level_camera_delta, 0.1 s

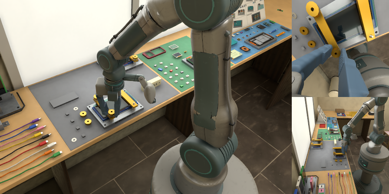R -71 699 657, 0 100 0, 100 0 -5, 24. Base. Camera 760, 4 68 73, 100 -6 0

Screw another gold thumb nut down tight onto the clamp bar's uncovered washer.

R498500494500559500490
